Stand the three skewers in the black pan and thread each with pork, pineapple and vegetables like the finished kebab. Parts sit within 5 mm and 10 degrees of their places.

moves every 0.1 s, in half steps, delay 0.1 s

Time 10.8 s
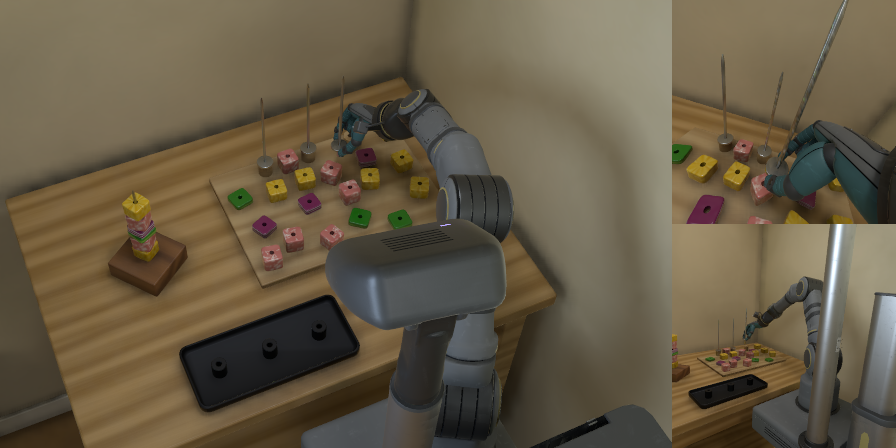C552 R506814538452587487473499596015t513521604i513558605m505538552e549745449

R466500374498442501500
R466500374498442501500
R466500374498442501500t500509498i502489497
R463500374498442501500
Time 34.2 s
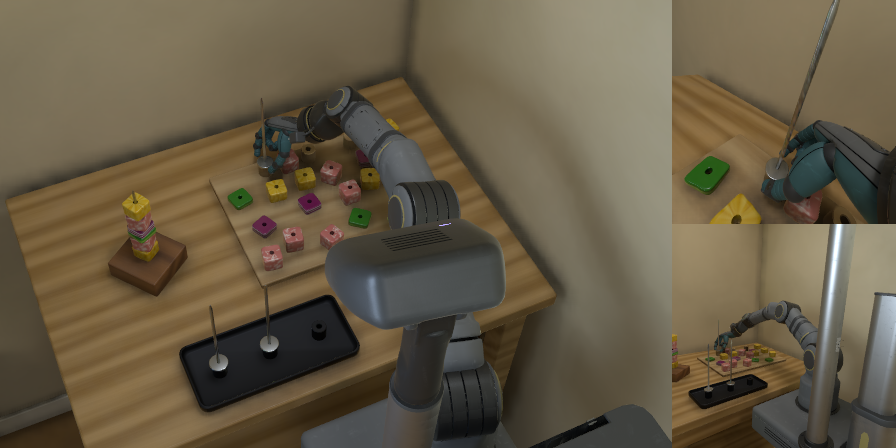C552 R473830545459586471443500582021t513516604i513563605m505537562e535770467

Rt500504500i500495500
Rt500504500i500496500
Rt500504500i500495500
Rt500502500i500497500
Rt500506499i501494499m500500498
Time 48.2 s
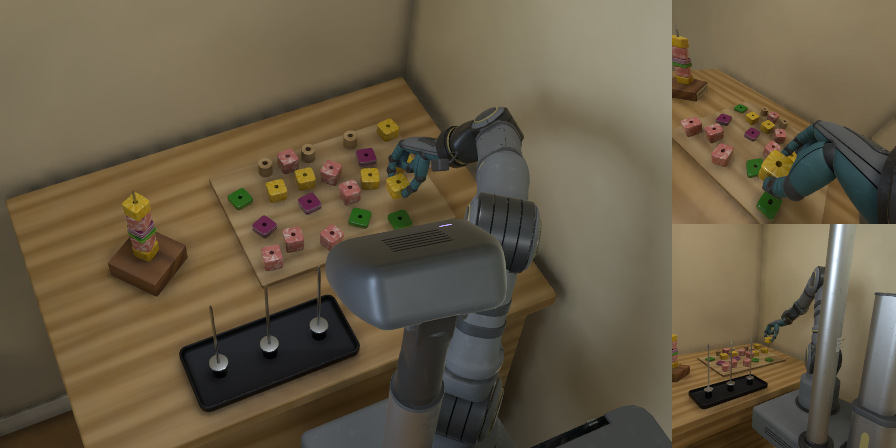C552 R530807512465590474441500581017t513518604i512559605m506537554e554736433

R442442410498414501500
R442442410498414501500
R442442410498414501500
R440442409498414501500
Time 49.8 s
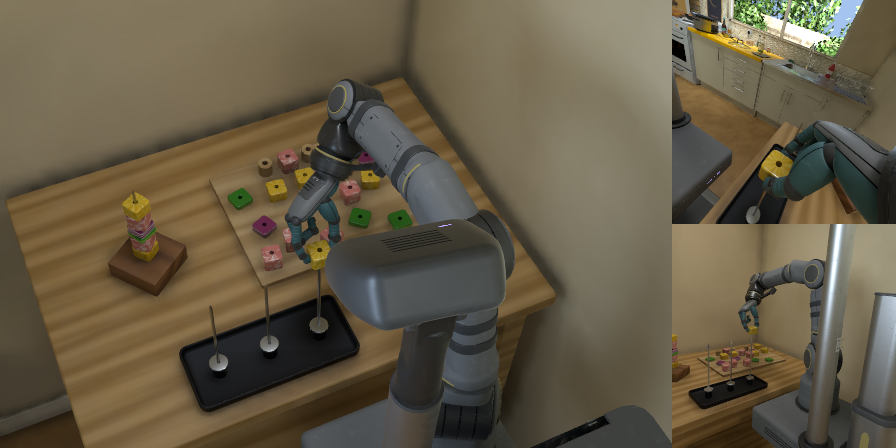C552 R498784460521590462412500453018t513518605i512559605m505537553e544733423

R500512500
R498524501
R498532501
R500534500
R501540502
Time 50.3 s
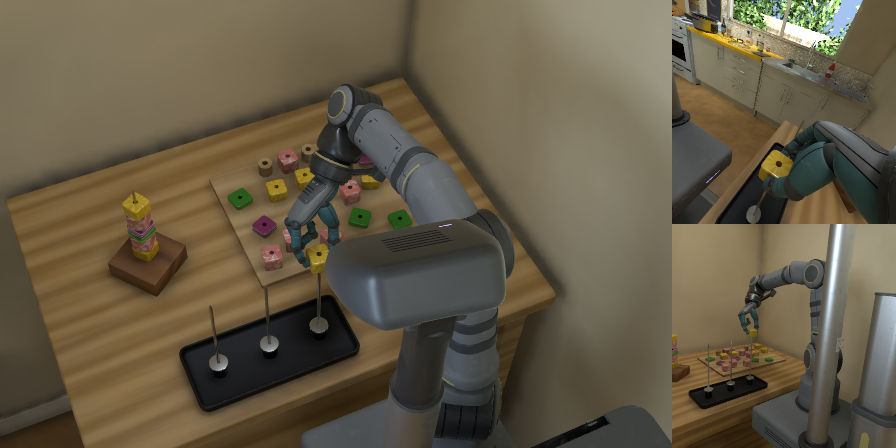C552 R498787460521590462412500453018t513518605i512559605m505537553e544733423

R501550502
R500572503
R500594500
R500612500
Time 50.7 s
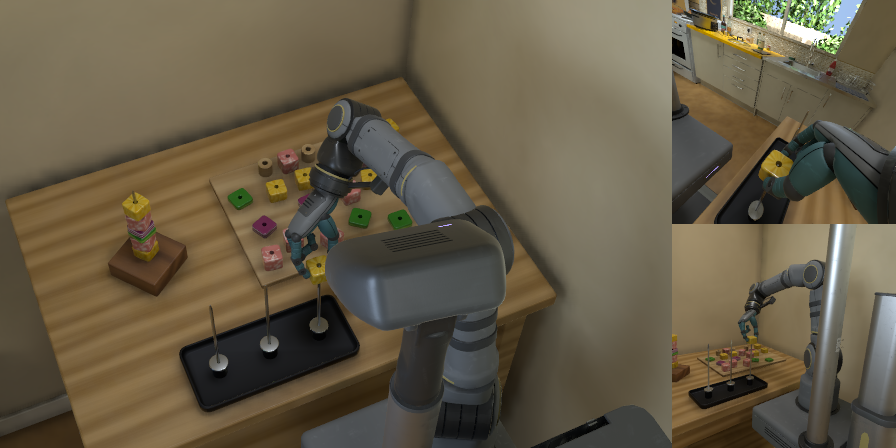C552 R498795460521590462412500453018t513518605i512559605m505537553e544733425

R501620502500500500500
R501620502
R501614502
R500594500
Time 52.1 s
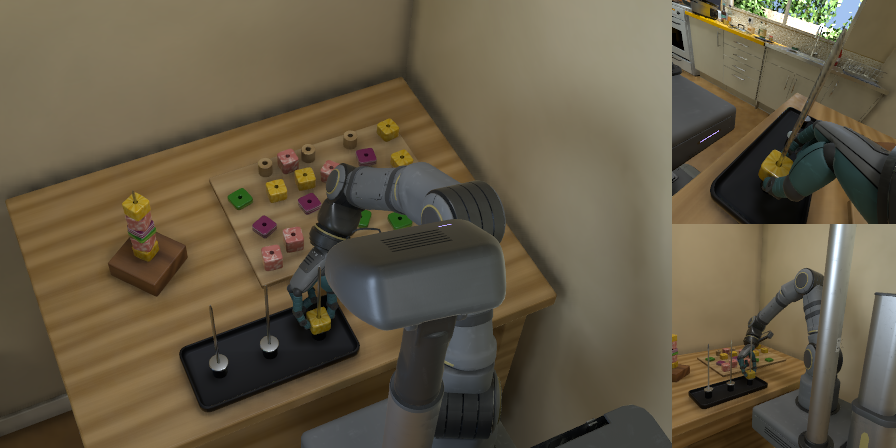C552 R498828460521590462412500453018t513518605i512559605m505537553e544739440

R498498504t500498500i500502500
R488492523t500498500i500502500
R476486549498502501500t500497500i500503500e502522536
R466482587497508500500t500496500i500504500m500499503
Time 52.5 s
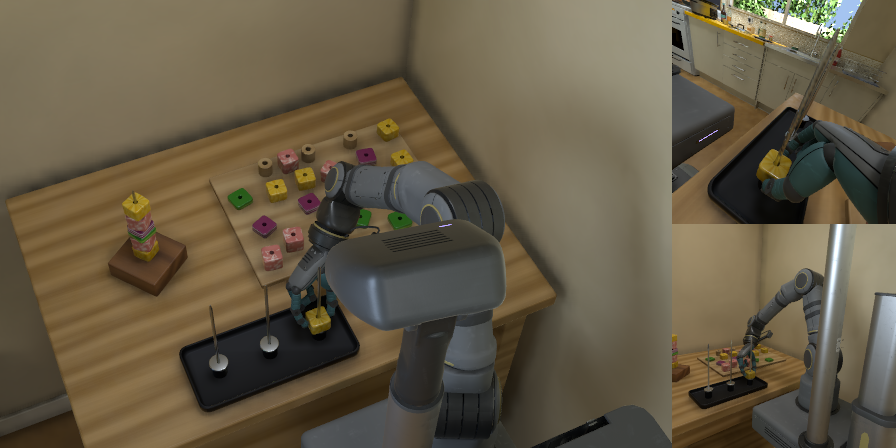C552 R497827461521590462412500453022t513515605i512561605m505537553e543740441

R461482618496516498500t500498500i500504500m500499506
R464486639495522497500m500499506
R469492651495526497500m500500505
R471494654493526498500m500500504
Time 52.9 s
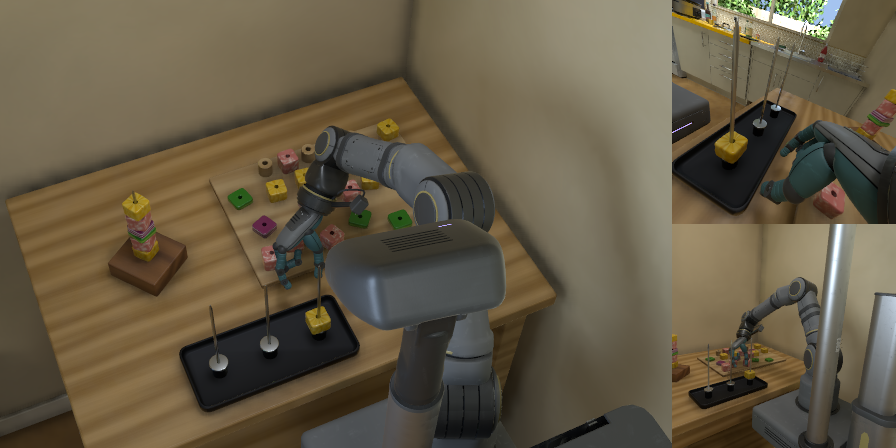C552 R491824480518589458408500460026t512513605i512565605m505536559e542747452

R474496651493526498500
R479498632496522498500
R484498604496516498500
R491498563
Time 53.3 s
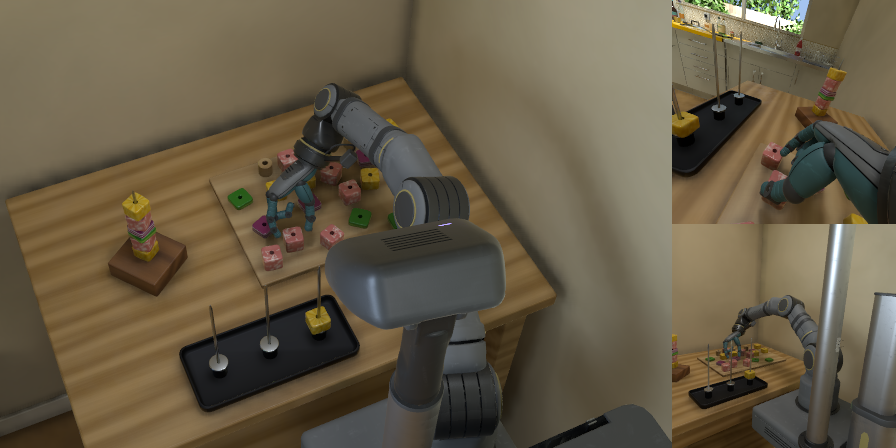C552 R487823503513587452404500473026t512513605i512566605m505536562e538764465

hold
hold
R500500503
hold
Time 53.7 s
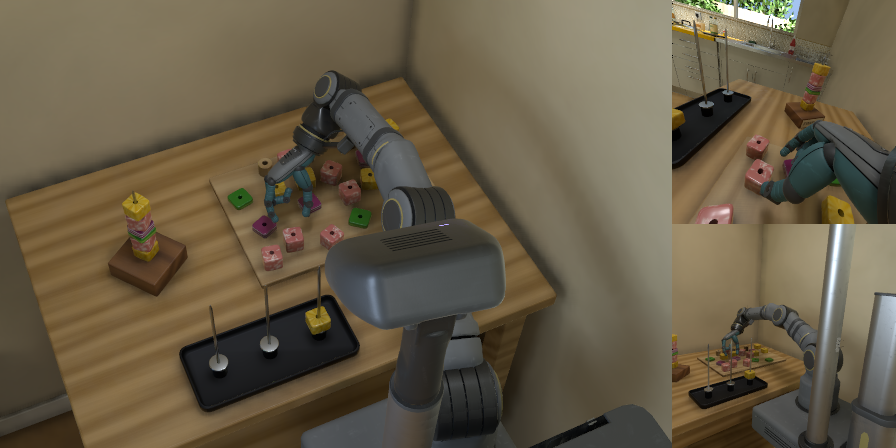C552 R486823509512586451403500475026t512513605i512566605m505536562e534775469

hold
hold
R502506490
R506514482
R508528472
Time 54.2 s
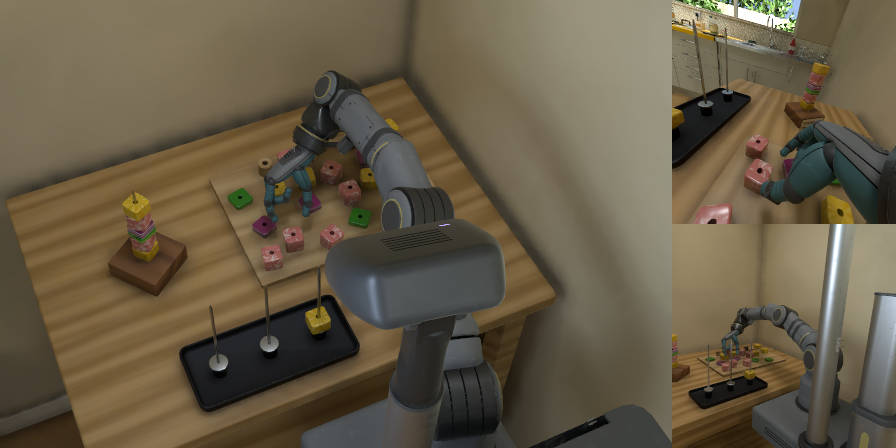C552 R486824509512586451403500475026t512513605i512566605m505536562e534775469

R509538471
R507542478
R505538488
R500526494
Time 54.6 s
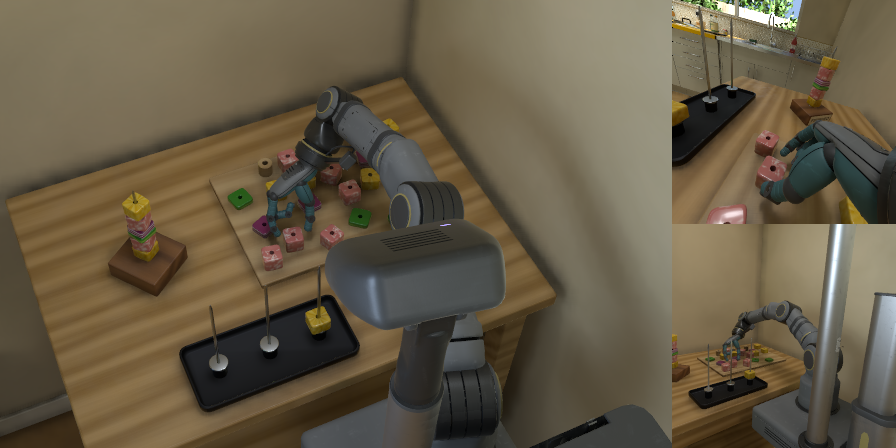C552 R487829504512586451403500475026t512513605i512566605m505536562e537770468

hold
R500504500
hold
hold
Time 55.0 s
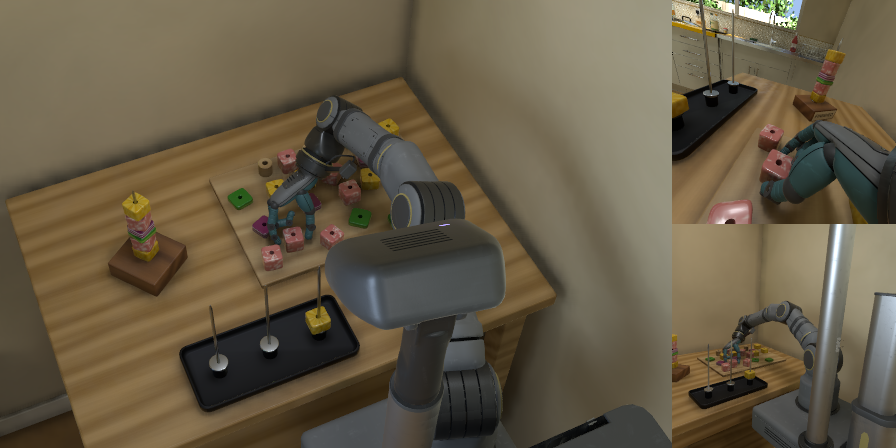C552 R487833504512586451403500475026t512513605i512566605m505536562e537770468

Rt500505500i500495500
hold
Rt500505500i500495500
Rt500505500i500495500
Rt500505500i500495500
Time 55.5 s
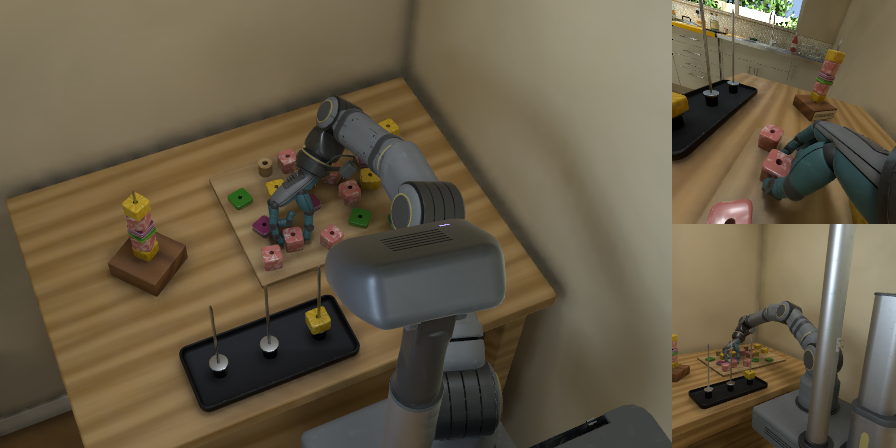C552 R487833504512586451403500475018t513518605i512560605m506536562e537770468

Rt500501500i500498500
Rt500505499i501494499m500500499
Rt501508498i502491498m500500497
R500488500
R500468500t501510498i501490498m500500497
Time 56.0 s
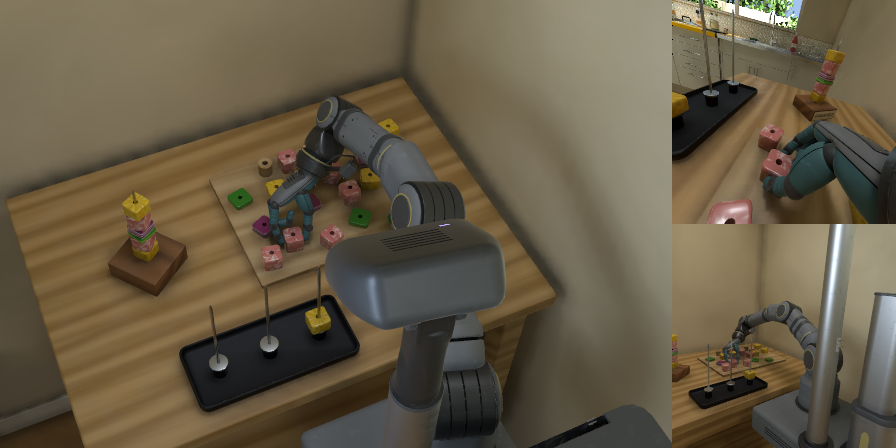C552 R487833504512586451403500475016t513519605i513559605m506536560e537770468

R503438495m500500497
R507406484
R510386462500496500500i501491498m500500497
R516376439500492500500
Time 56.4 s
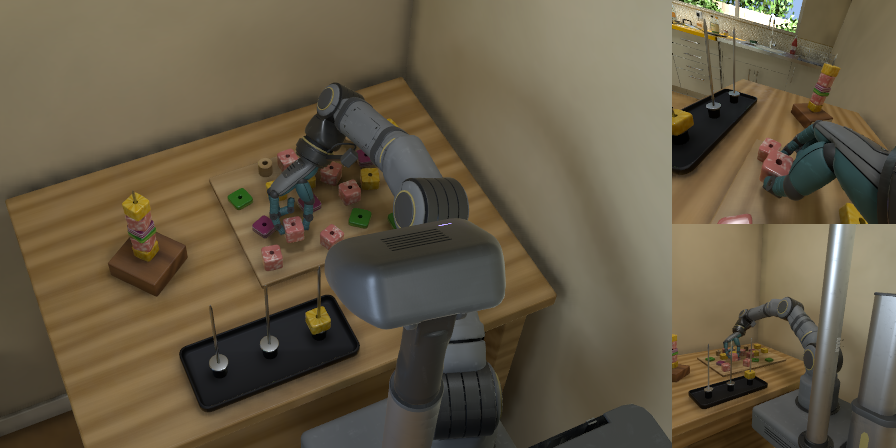C552 R487822503512586451403500475016t513519604i513558605m506536557e538766466

R520374419500488500500
R524376408500486500500m500501498
R524378403500484500500
R526380398500484500500
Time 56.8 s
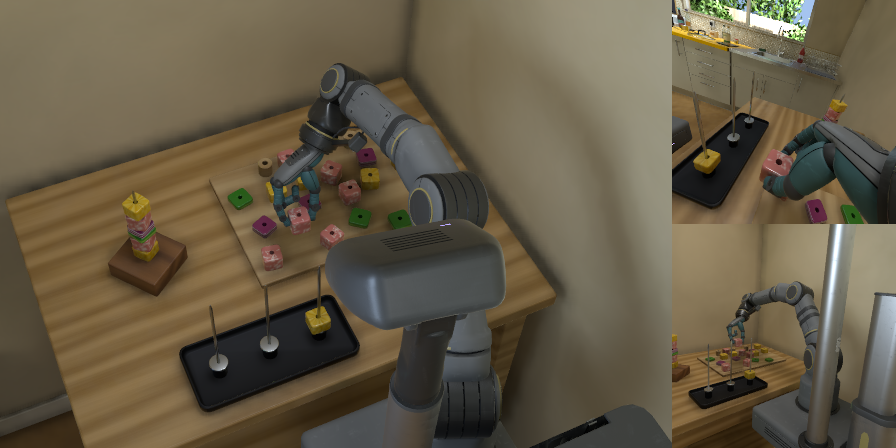C552 R491802490515587453405500469016t513519605i513558605m506537554e541751456

R528392392499484498500
R530410382497486500500
R529438383497488500500
R526466396497490500500
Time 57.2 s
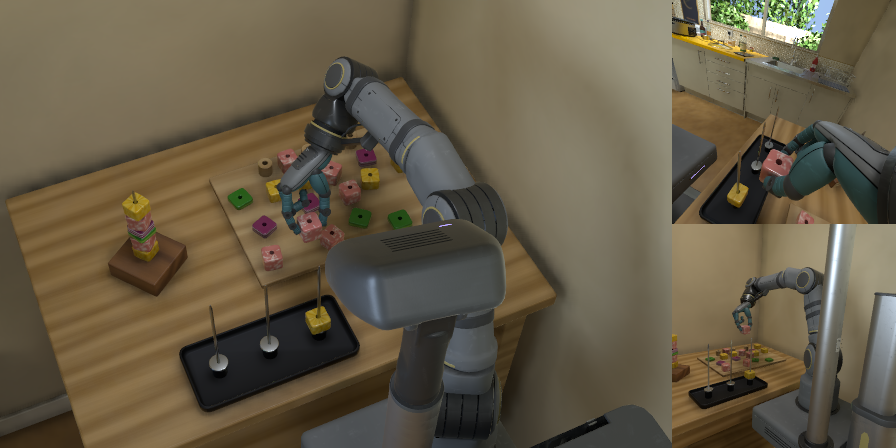C552 R495785472519587455408500462016t513519605i513558605m506537553e544739439

R521486424
R513496457
hold
R502500496
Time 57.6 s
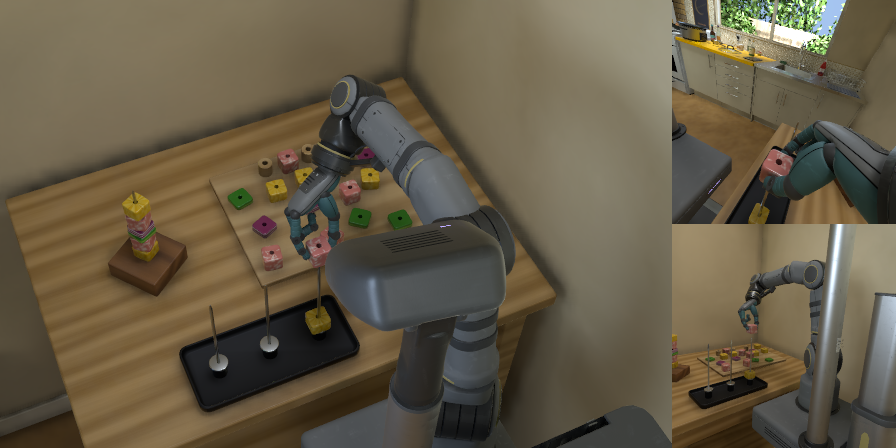C552 R498782460521587455409500458016t513519605i513558605m506537553e544733425

hold
hold
R500514503
R500526503
R500534503
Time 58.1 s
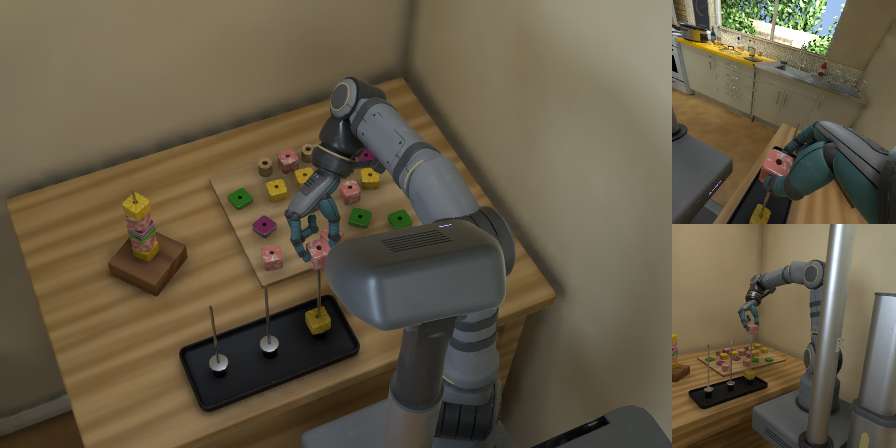C552 R498783460521586454409500458016t513519605i513558605m506537553e544733425

R500534503
R500534500
R500540500
R500558500
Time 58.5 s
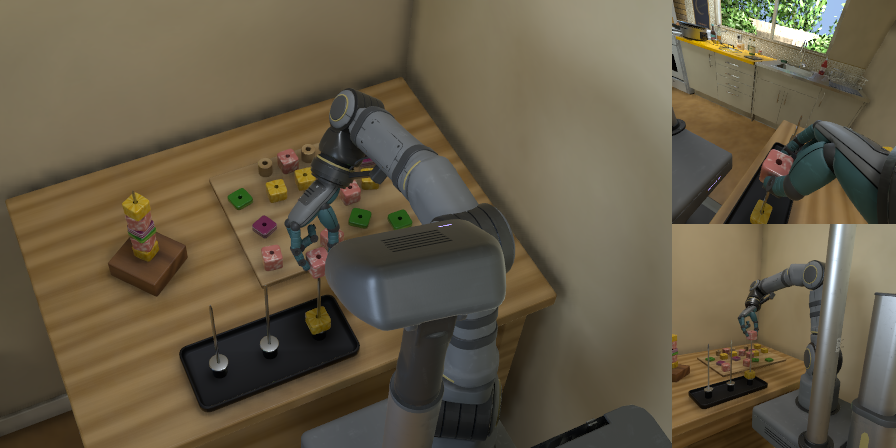C552 R498789460521586454409500458016t513519605i513558605m506537553e544733426

R501578502
R501596502
R501604502
R501604502
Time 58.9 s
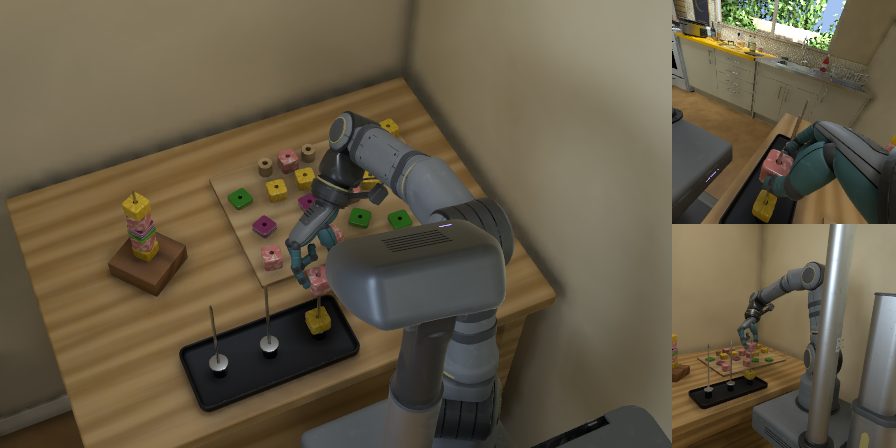C552 R498802460521586454409500458016t513519605i513558605m506537553e544734429

R501598502
R501582502
R500560500
R500536500
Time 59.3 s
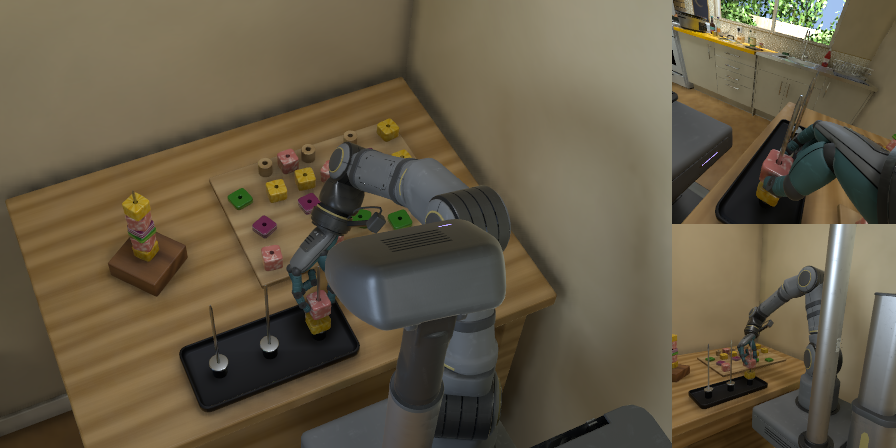C552 R498817460521586454409500458016t513519605i513558605m506537553e544737437

hold
hold
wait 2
Rt500505499i500495499
R500500503t499500500i500499500
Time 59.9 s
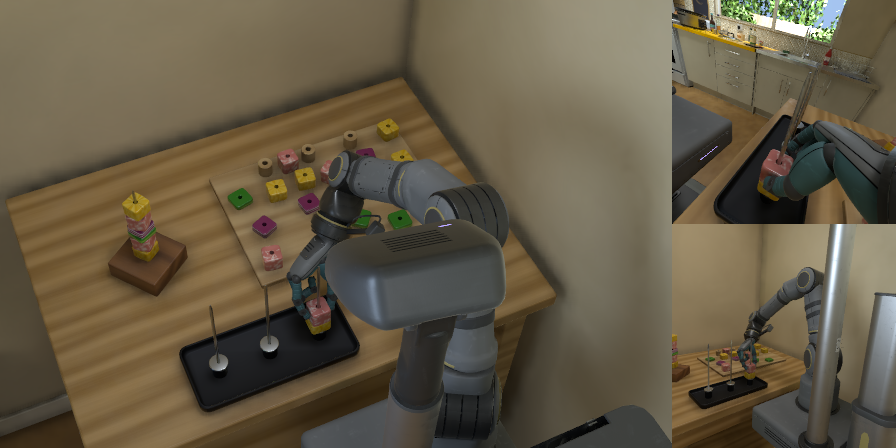C552 R498821460521586454409500458016t513519605i513558605m506537553e544738439

Rt500499500i500501500
R498498507t500499500i500502500
R491492526500508500500t500498500i500502500
R482486553499520498500t500497500i500503500
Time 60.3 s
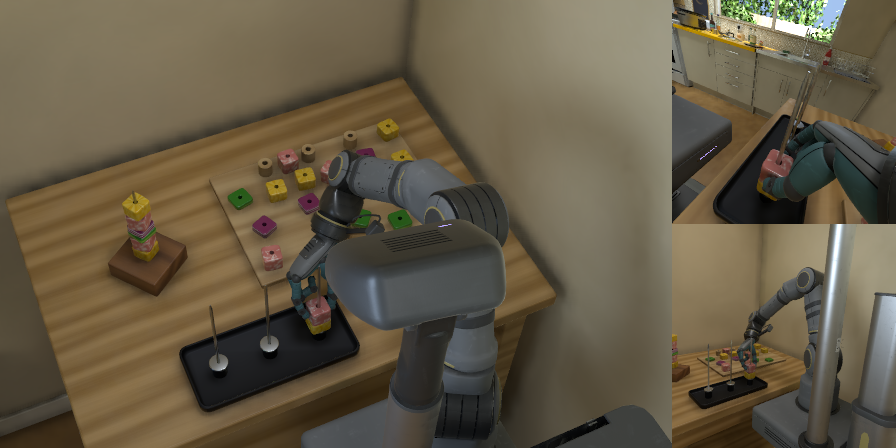C552 R498821460521586454409500458019t513517605i512560606m506537553e544739439

R474486583496542498500t500494500i500506500m500499503
R474490604493560498500t500496500m500499506
R478496616492574499500m500499506
R484502622492580499500i500501500m500500505
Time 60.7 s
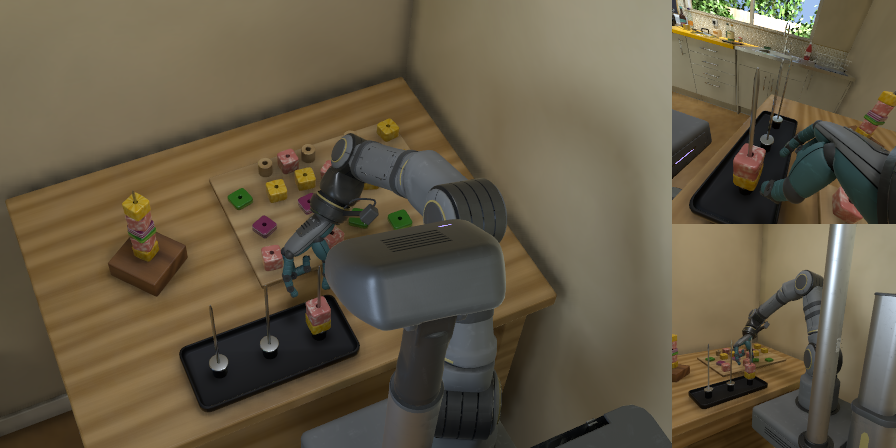C552 R494819471513585450403500476026t512513605i512566606m506536556e545741444

R489508623491584502500
R490510624491584502500m500501502
R492512623493584504500
R491510621493584504500
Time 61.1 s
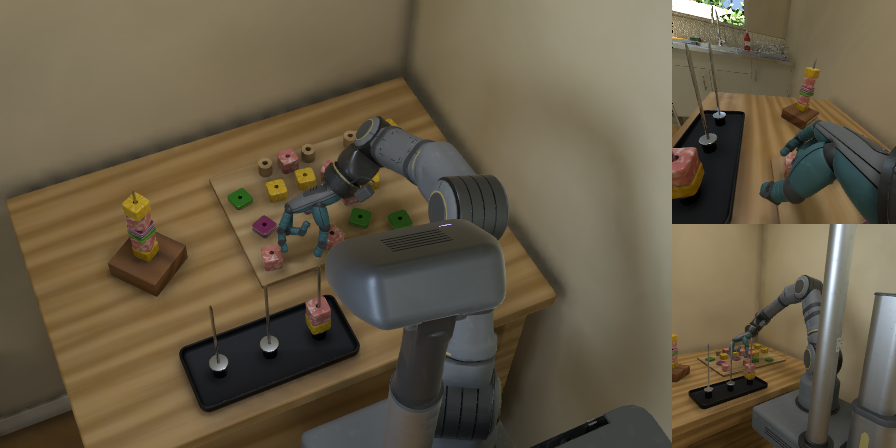C552 R491820490489582445402500521027t512512605i512566606m506536561e547745449

R491510621494586505500
R491510621494586505500
R491510621495584507500
R491512618495580507500
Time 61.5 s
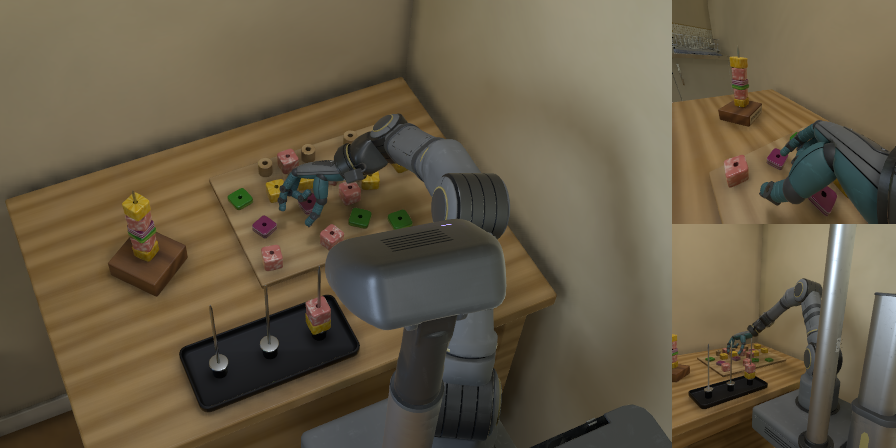C552 R488821510462580453422500563027t512512605i512567606m506537562e548748452

R490512608497564505500
R490508596498546504500
R492506565500526503500
hold
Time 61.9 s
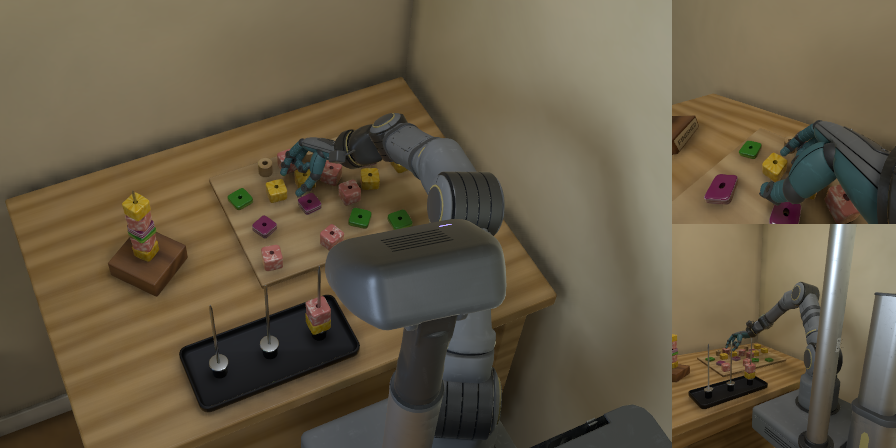C552 R486823529445577468451500587027t512512605i512567606m506537562e547751456

R498500513501506502500
hold
hold
hold
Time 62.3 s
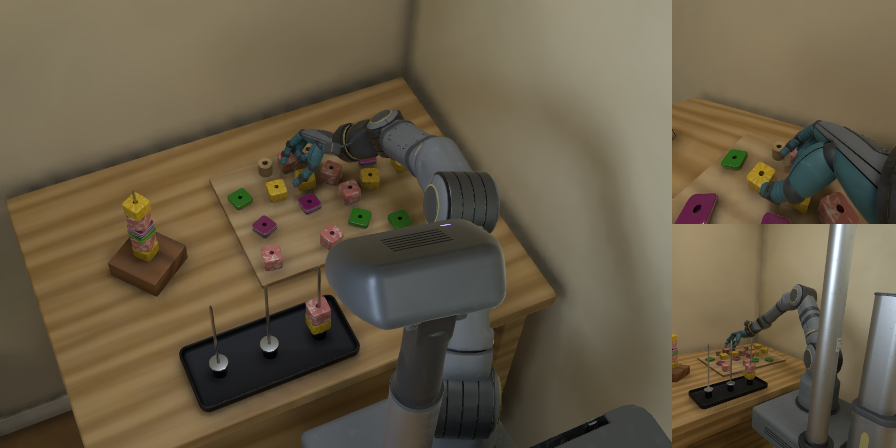C552 R485823533442576472456500590027t512512605i512567606m506537562e546753458

R489508496
R478518493
R470532489
R468542488500502500500
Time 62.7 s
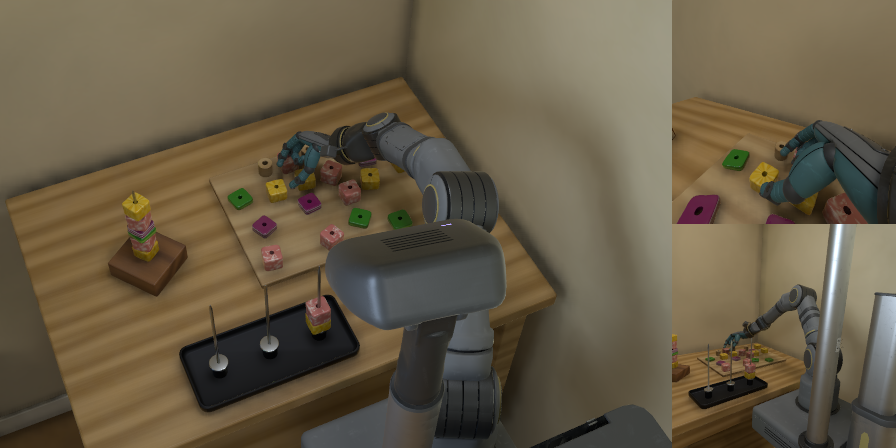C552 R483825533442576472456500590027t512512605i512567606m506537562e546753458

R477546491
R485544495
R494532500
hold
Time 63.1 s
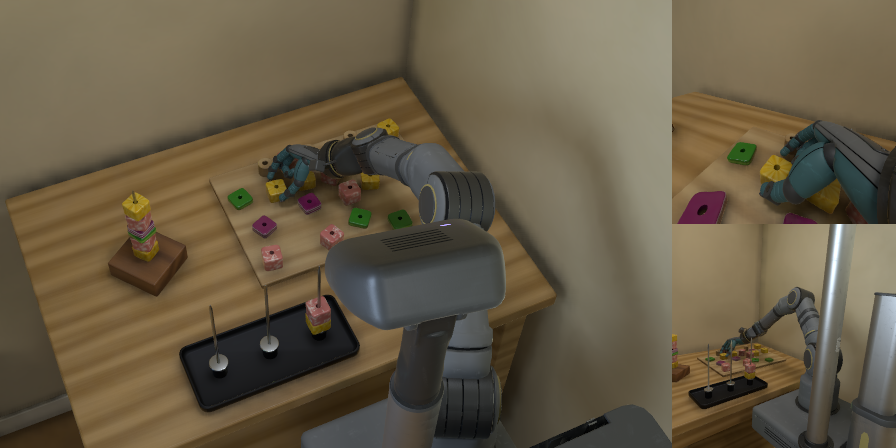C552 R479832531442576472457500590027t512512605i512567606m506537562e545756460

hold
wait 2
Rt500505500i500495500
hold
Rt500505500i500494500
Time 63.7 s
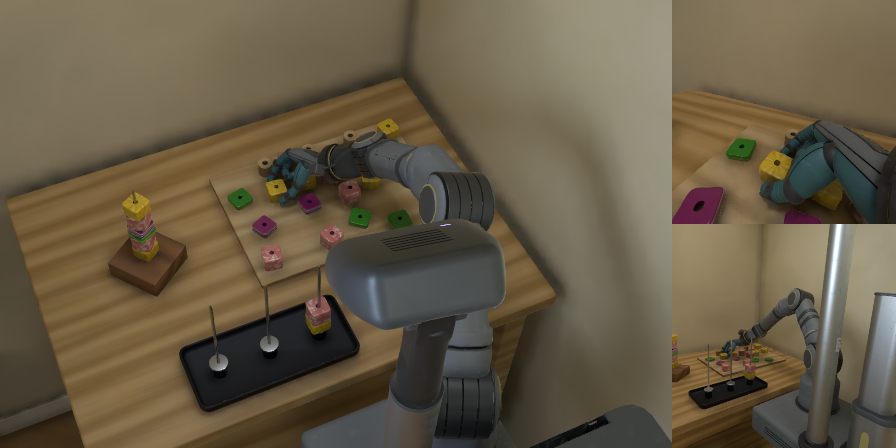C552 R479834531442576472457500590026t512513605i512565606m506537562e545757461

Rt500505500i500493500
Rt500505500i500493500
Rt501502499i501496499
Rt501506498i502493498m500500499
